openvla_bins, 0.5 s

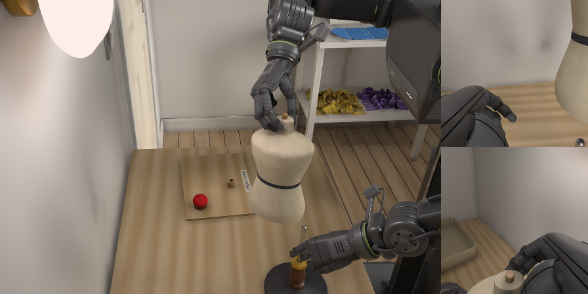R 114 -44 835, 31 95 9, -84 31 -45, 22, tips 13 21 104, 20 54 105, 5 57 105, -9 36 47, -18 35 43. L 170 197 877, -20 34 92, 95 -18 27, 35, tips 13 -6 105, 13 -72 106, 6 -36 60, -8 -34 52, -18 -33 48. Base. Camera 880, 0 -82 -58

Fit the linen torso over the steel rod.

163 144 116 130 116 120 21 128 128 128 128 129 128 128 128 128 128 128 128 128 128 128 110 140 84 127 129 126 129 128 127 128 128 128 128 128 128 128 128 128 130 128 128 128 128 128 128
